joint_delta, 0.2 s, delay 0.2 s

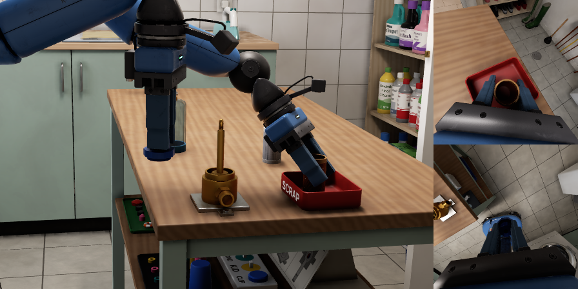R joints -8 13 101 0 -114 -169, 497 -153 181, 0 0 -100, -4 -100 0, 25. L joints -1 33 36 20 -32 150, 728 169 49, 62 -19 -76, -29 -96 0, 43. Torso joints 829. Base. Camera 669 -1082 408, -10 96 -24, 99 11 3

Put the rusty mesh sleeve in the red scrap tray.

R500499501500500500489 L500500499501500499519 B500500500
